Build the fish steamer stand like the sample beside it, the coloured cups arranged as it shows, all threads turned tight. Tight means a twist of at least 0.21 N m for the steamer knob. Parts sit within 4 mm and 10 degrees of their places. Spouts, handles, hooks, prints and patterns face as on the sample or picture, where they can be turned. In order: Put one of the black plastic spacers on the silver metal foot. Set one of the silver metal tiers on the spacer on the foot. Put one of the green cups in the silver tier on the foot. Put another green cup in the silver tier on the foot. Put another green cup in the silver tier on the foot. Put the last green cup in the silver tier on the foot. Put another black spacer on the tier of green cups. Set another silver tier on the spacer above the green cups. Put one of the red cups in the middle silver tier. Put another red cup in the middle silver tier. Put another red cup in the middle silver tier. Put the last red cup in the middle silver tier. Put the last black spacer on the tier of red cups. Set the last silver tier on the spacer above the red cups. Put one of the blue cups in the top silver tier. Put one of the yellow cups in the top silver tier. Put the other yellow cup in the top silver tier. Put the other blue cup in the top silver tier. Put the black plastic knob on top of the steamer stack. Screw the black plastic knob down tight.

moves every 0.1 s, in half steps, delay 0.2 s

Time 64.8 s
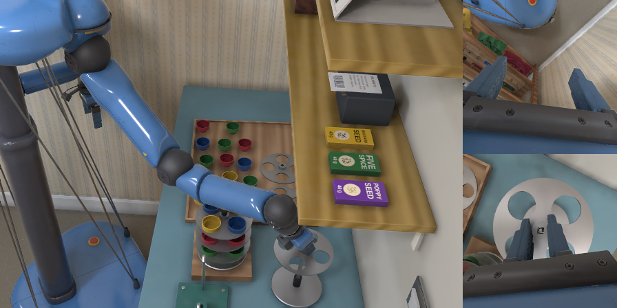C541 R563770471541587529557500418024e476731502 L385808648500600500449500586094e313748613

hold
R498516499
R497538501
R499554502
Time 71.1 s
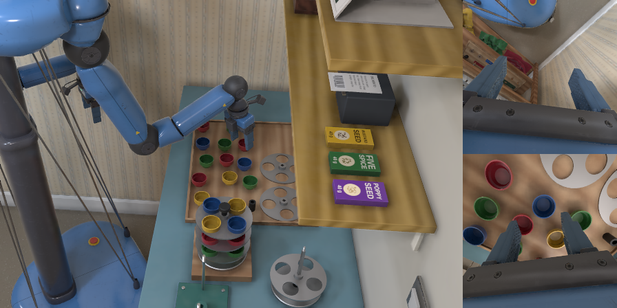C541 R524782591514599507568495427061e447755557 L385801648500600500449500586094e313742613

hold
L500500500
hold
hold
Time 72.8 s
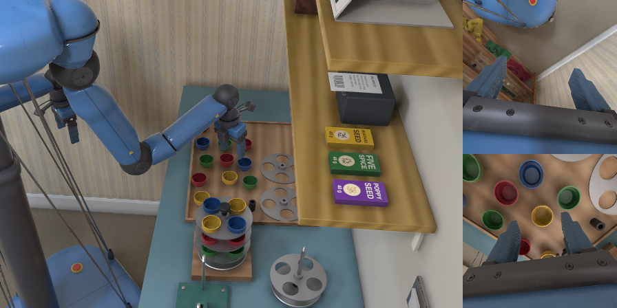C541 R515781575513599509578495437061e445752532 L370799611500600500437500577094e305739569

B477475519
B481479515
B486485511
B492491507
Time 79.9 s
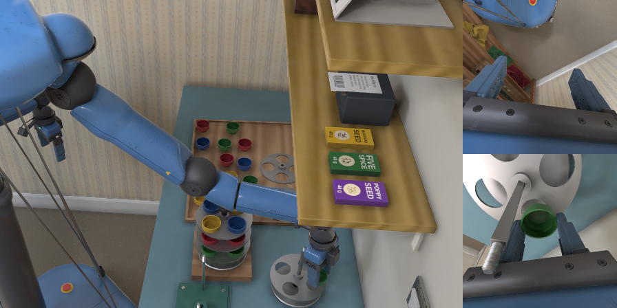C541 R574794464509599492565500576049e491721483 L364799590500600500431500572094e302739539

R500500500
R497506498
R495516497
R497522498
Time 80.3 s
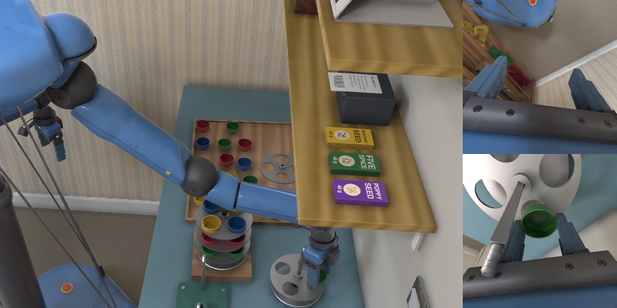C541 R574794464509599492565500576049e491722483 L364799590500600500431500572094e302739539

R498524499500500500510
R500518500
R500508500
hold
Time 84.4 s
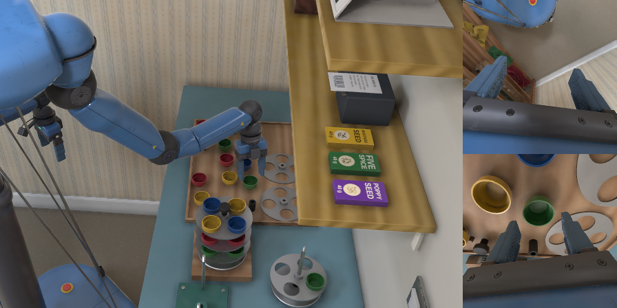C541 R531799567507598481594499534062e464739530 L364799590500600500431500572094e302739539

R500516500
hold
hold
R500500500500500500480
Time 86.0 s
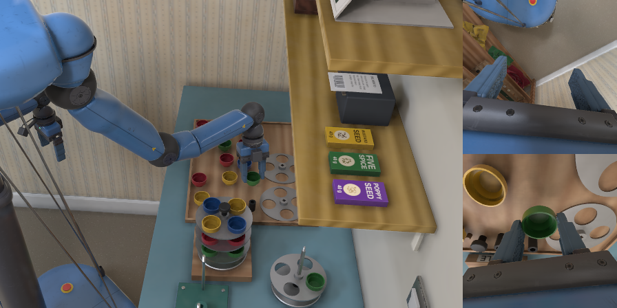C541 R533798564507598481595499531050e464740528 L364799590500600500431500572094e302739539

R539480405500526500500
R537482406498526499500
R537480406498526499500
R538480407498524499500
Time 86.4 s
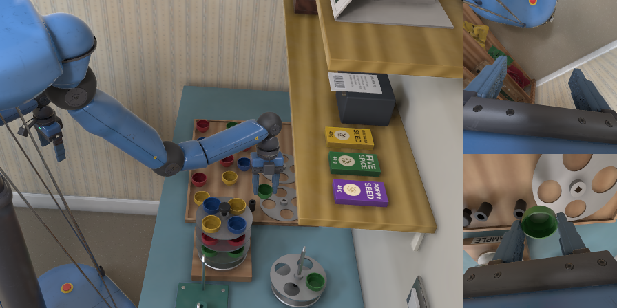C541 R542792540502598480600500509050e468740520 L364799590500600500431500572094e302739539

R538486407500522500500
R539490405500520500500
R539496402497516501500
R539502405498512499500
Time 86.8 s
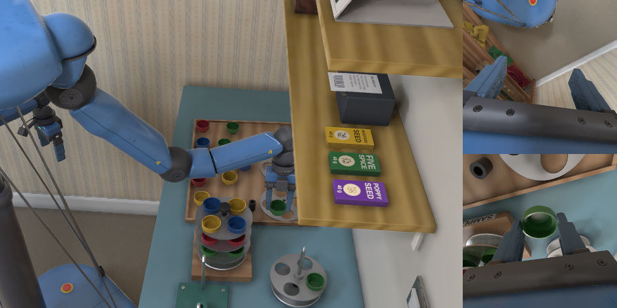C541 R549789522499598480600500493050e474738512 L364799590501600500431500572094e302739539

R539508405498508499500
R538512407
R536516410500502500500
R533518415
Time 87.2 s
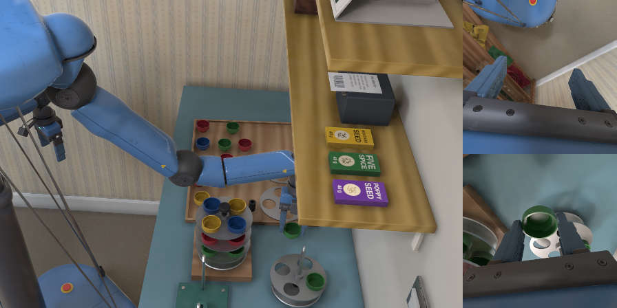C541 R559790498496598479598500483050e481733504 L364799590500600500431500572094e302739539

R528514433
R519508456
R510504478
hold
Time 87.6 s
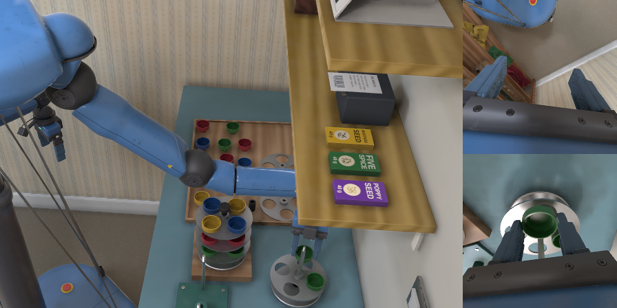C541 R566793481496598480598501482050e489726495 L364799590500600500431500572094e302739539

hold
hold
R498510499
R498520499
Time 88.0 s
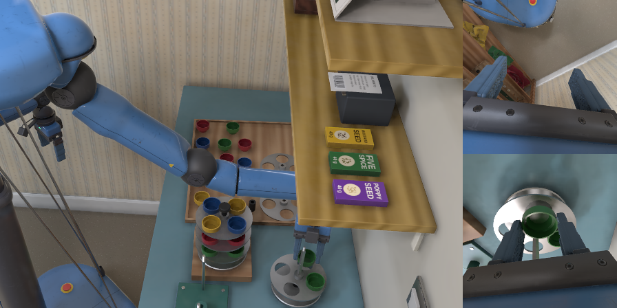C541 R567794480496598480598500482050e490724494 L364799590500600500431500572094e302739539

R500524500
R500520500500500500510
R499510502500500500509
hold
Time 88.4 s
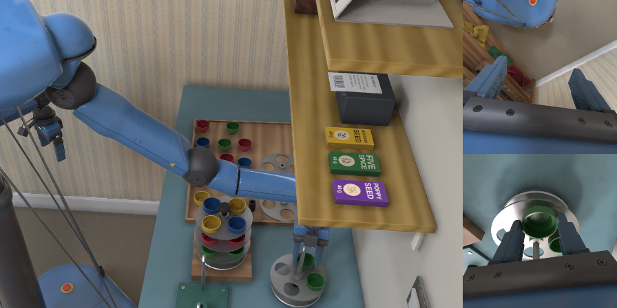C541 R567798480496598480598501482050e491723494 L364799590500600500431500572094e302739539

R500500500
hold
hold
R499496502
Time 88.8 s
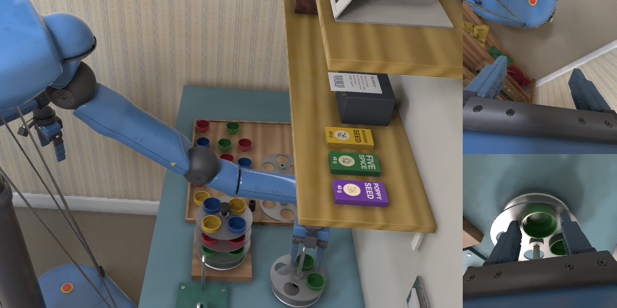C541 R567799480496598480598501482059e492722494 L364799590500600500431500572094e302739539

R498480508
R492466518501498498500
R478472550505498499500
R464490581507498500500
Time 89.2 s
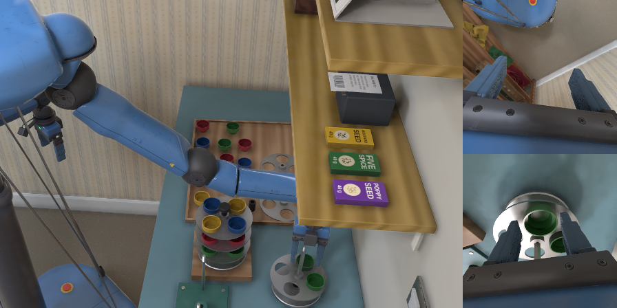C541 R566796481496598480598500482059e491723494 L364799590500600500431500572094e302739539

R460498597507498500500
R458502600509498501503
R459504599509498501500
R459506599509498501500
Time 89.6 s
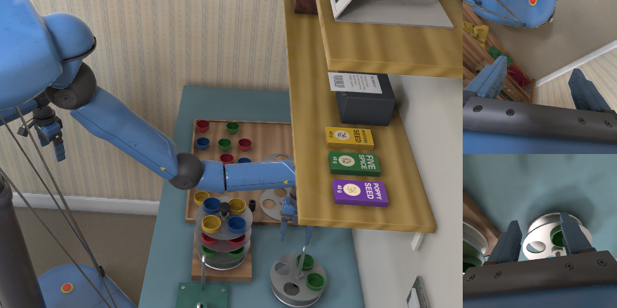C541 R560793496497599484599500483059e482733500 L364799590500600500431500572094e302739539

R459506599509496501500
R460504597510496499500
R460504597510498499500
R457504598509498501500
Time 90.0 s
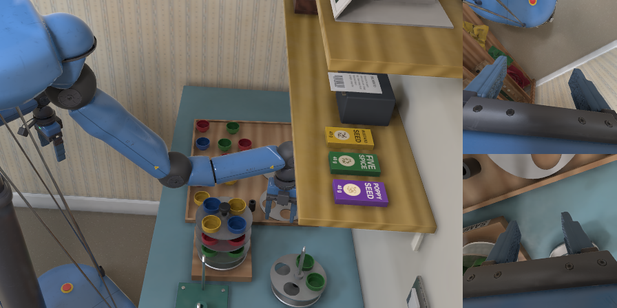C541 R550795520498600491599501486062e474739508 L364799590500600500431500572094e302739539

R459504599509498501500
R459504599510498499500
R459504599510496499500
R460502597510496499500
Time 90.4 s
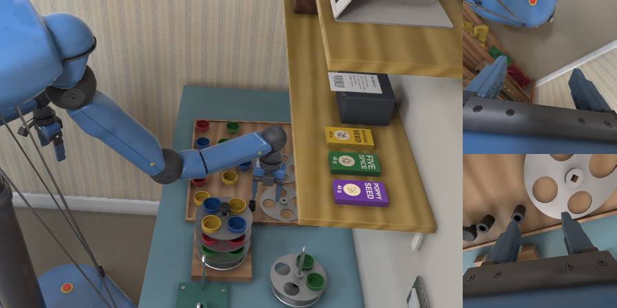C541 R540796542499600498599501488062e468742514 L364799590500600500431500572094e302739539

R460502597510498499500
R459504599509498501500
R459504599509498501500
R460504597508498498500
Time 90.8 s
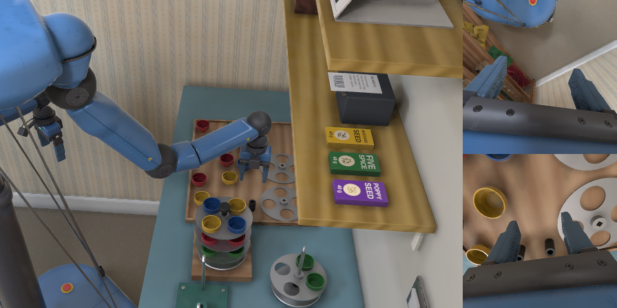C541 R531796564499600505599501490062e463743520 L364799590500600500431500572094e302739539

R459502599510496499500
R459502599510496499500
R460502597510498499500
R460502597510498499500
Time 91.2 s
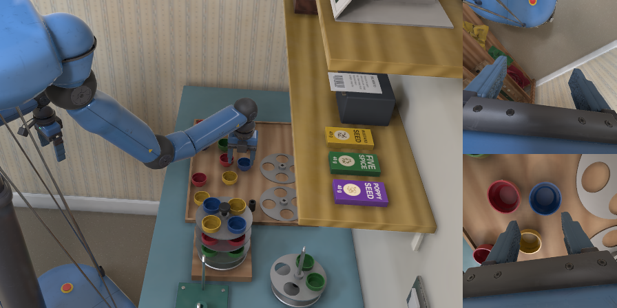C541 R522797586500599511600501492062e460742528 L364799590500600500431500572094e302739539

R461502595508498498500
R462504589508498498500
R471502569508498498500
R480500546
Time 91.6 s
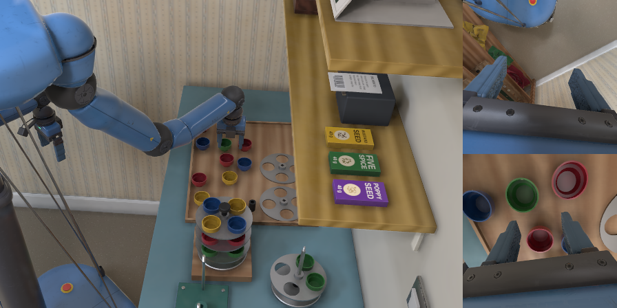C541 R513798608501598517600500494062e459738537 L364799590500600500431500572094e302739539

R490500522
R497498505502500501500
hold
hold
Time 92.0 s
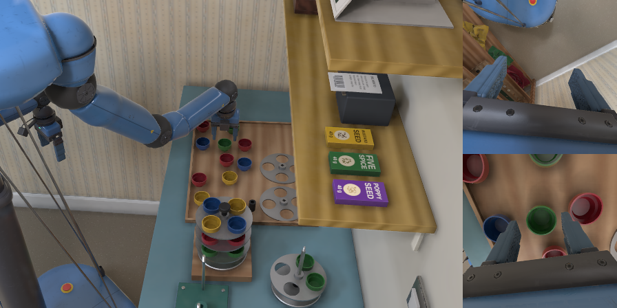C541 R509798616501598520600500495062e458735543 L364799590500600500431500572094e302739539

hold
hold
R501516503
R502530504
R503534502
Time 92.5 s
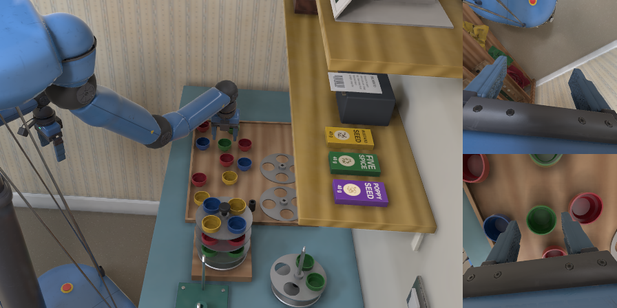C541 R509798616501598521600500495062e458735543 L364799590500600500431500572094e302739539

R502530501
R500516500
hold
hold
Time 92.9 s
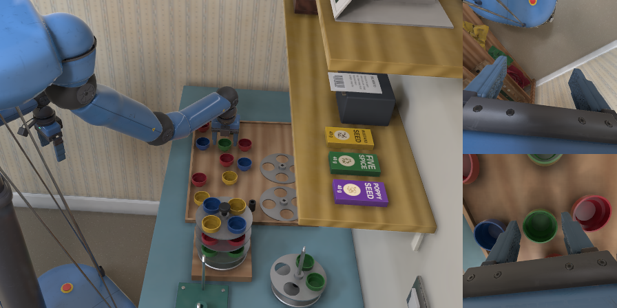C541 R510805617501598520600500495062e459733544 L364799590500600500431500572094e302739539

R500500500501500498480
R500500500
hold
hold
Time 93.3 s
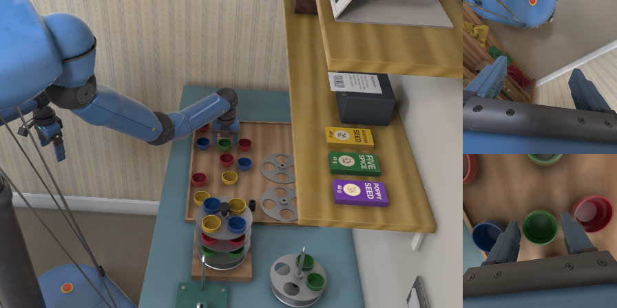C541 R510806617501598521600500495062e459734544 L364799590500600500431500572094e302739539

hold
hold
R500486500
R500462500
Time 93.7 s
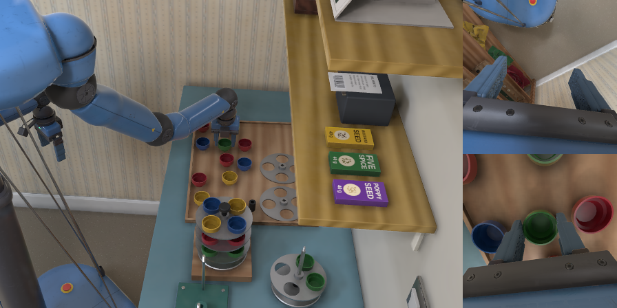C541 R510806617502598521600500495049e459734544 L364799590500600500431500572094e302739539

R507446481499506502500
R517444447497514501500
R529456419497522501500
R533478404496528502500
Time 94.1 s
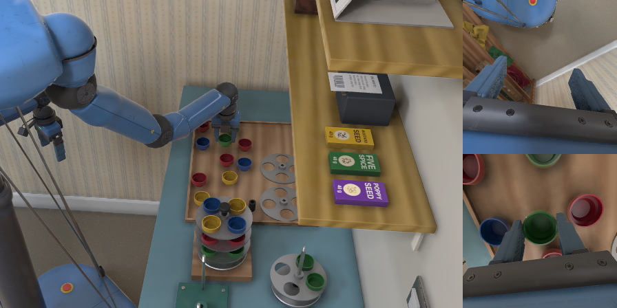C541 R510799615502598521600500493049e458735542 L364799590500600500431500572094e302739539

R537492397496532502500
R538496395497532501500
R535496396497530501500
R535496396497530501500
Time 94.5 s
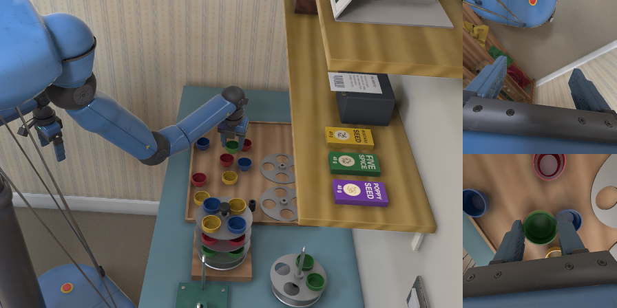C541 R517792595505598518596501473049e456743531 L364799590500600500431500572094e302739539

R537496397497532501500
R537498397497532501500
R537496397498530499500
R535496396498530499500
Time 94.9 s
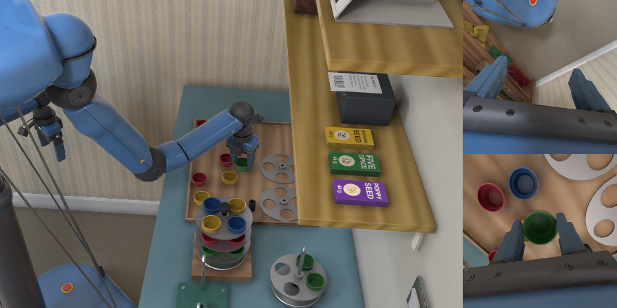C541 R525791572508598515587501451049e455747520 L364799590500600500431500572094e302739539

R537496397498532499500
R537496397498532499500
R537496397498530499500
R537496397498530499500
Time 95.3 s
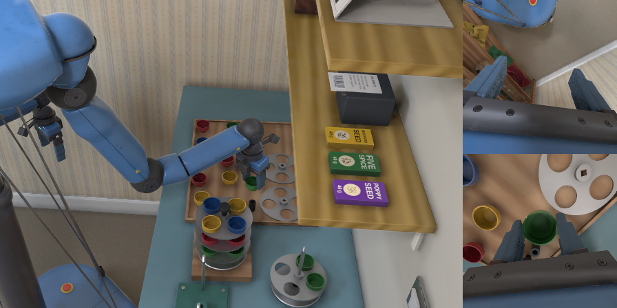C541 R534791549512599512573500431049e455749511 L364799590500600500431500572094e302739539

R534496397501530498500
R535494396501530498500
R537494397499532497500
R537496397499532497500
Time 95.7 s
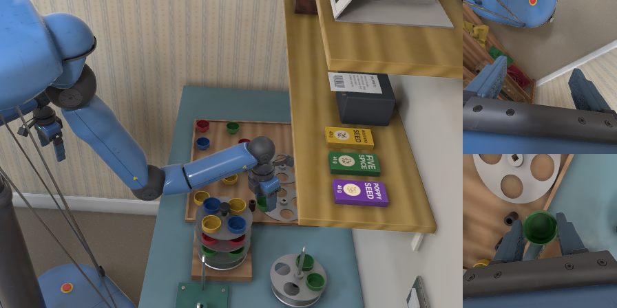C541 R542790526515598510555500416049e457749504 L364799590500600500431500572094e302739539

R533500396501528498500
R527500395502526497500
R519506395500522496500
R508514398499516497500
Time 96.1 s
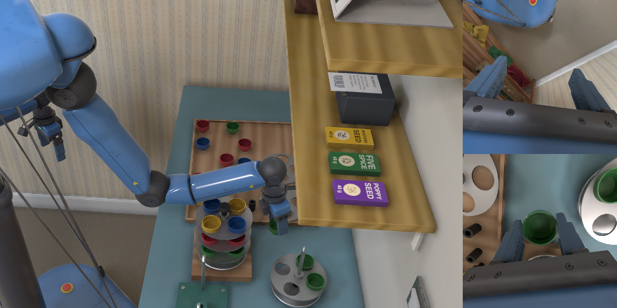C541 R550789503518598507534500406049e461748497 L364799590500600500431500572094e302739539

R500518412500510500500
R495516437
R494510462
hold
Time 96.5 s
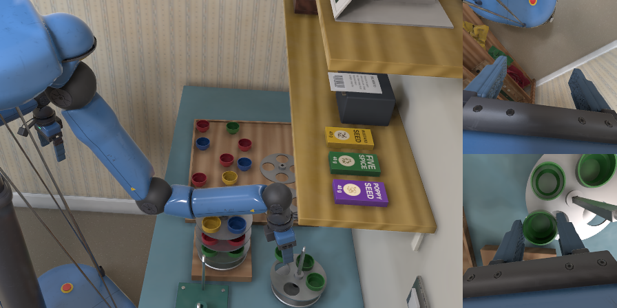C541 R552792481520598505521501402049e462747490 L364799590500600500431500572094e302739539

hold
hold
hold
R500510500
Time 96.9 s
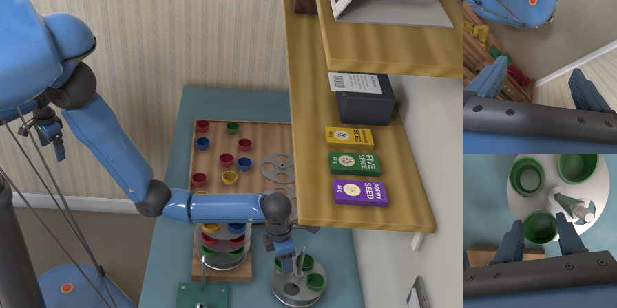C541 R552794476520598505521500402049e462747488 L364799590500600500431500572094e302739539

R501520498
R500524500
R500520500498500499510
R500512500
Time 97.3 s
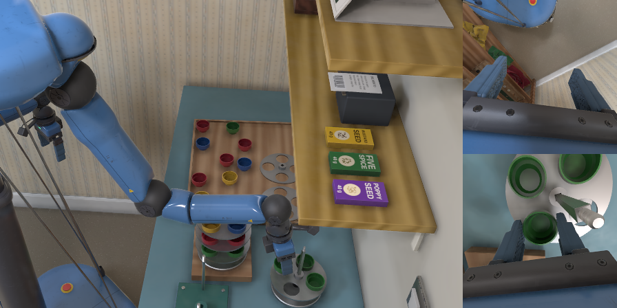C541 R552796476520598505521500402049e462747488 L364799590500600500431500572094e302739539

hold
hold
hold
hold
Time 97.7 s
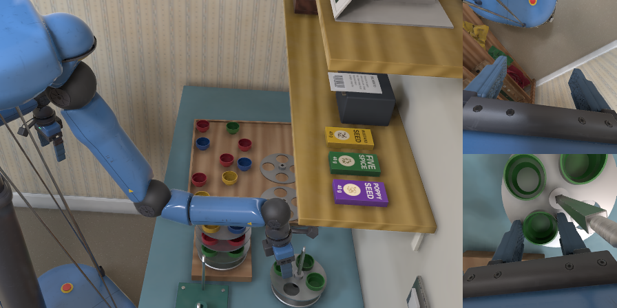C541 R552799476520598504521499402058e462747488 L364799590500600500431500572094e302739539

R501496503
R500478507502498501500
R502460520503496499500
R506458552504492498500
R508466586506486497500
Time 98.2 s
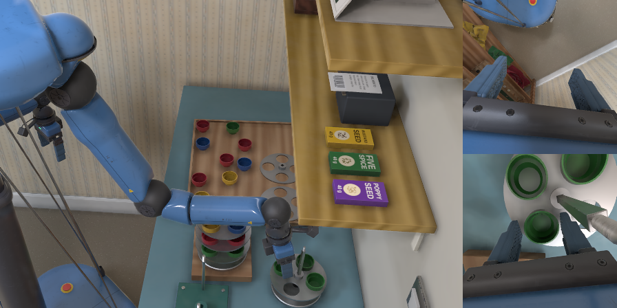C541 R552797477520598505522500402059e462747489 L364799590500600500431500572094e302739539

R509472603509482496500
R509476607509480496503
R508480609509480496500
R504484609508480493500
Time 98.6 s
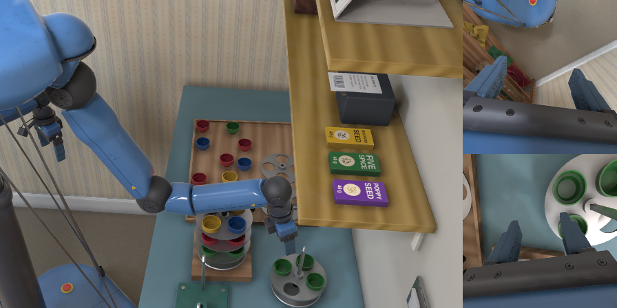C541 R553789493522597511531504405059e462747493 L364799590500600500431500572094e302739539

R496488609508480493500
R492492609510480494500
R490494608511480493500
R488498609510480492500
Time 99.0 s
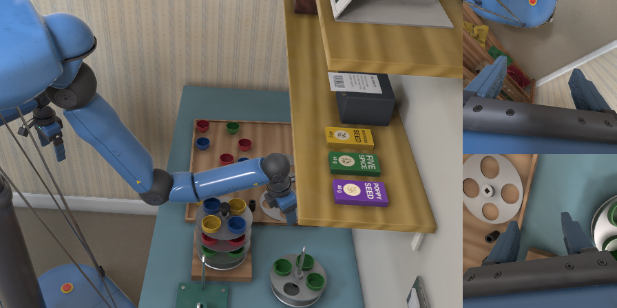C541 R554786517523595520546508411062e463747500 L364799590500600500431500572094e302739539

R483502608510480492500
R480506606510480492500
R478506605508480491500
R477506607508482491500
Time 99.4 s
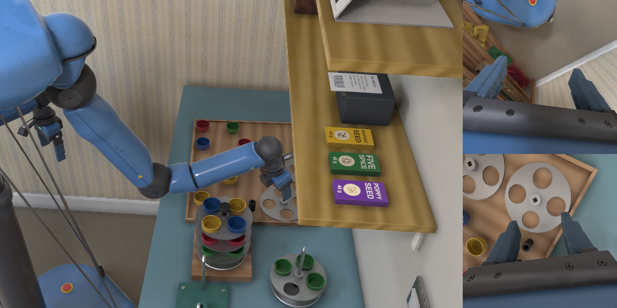C541 R551785542525592531559511420062e461747506 L364799590500600500431500572094e302739539

R477508607511482490500
R476510604509482489500
R476510604509482489500
R475508606509482489500
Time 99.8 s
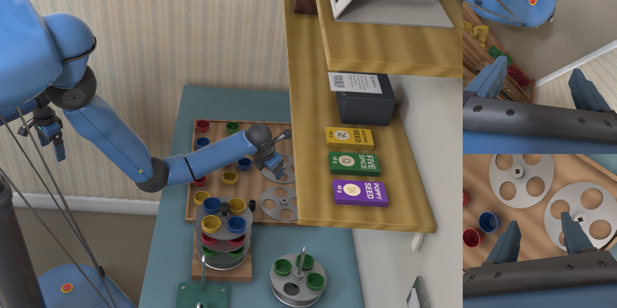C541 R547787562526589539569511429062e458748512 L364799590500600500431500572094e302739539

R475508606510482487500
R476508604510482487500
R476508604508482486500
R476508604507484488500
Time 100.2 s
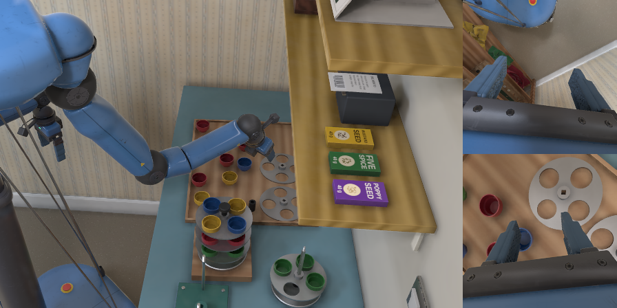C541 R541789589527583549581508441062e457747519 L364799590500600500431500572094e302739539

R470508603506486490500
R467510601506488490500
R460512597505490491500
R453514593504494493500
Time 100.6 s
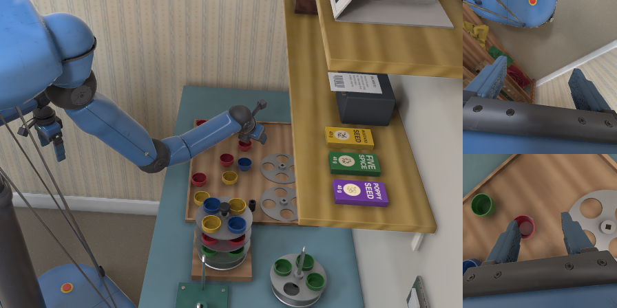C541 R535791612528577557588503452062e457743528 L364799590500600500431500572094e302739539

R449514588
R449514579501498498500
R458512561
R471508541
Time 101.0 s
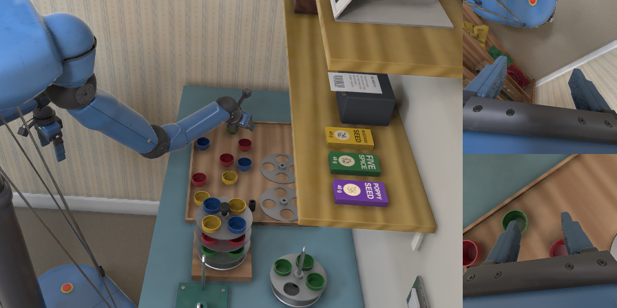C541 R525795633529574560590500456062e456739538 L364799590500600500431500572094e302739539

R486504520
hold
hold
hold
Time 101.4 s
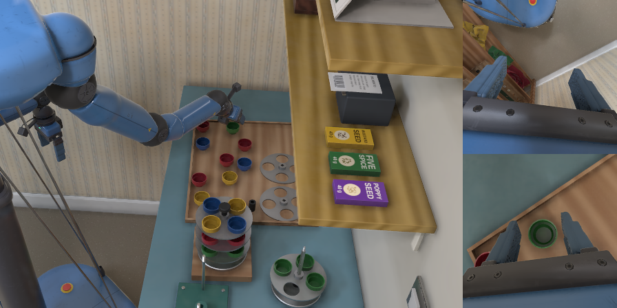C541 R518797643529574560590500457062e455735545 L364799590500600500431500572094e302739539

hold
hold
R500516500
R500530500
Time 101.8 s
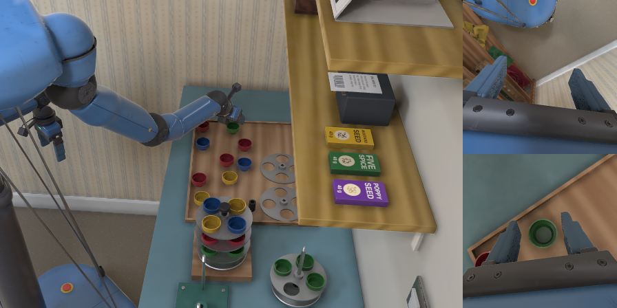C541 R518797643529574560590500457062e455735545 L364799590500600500431500572094e302739539

R498534499
R498530499
R500516500
hold
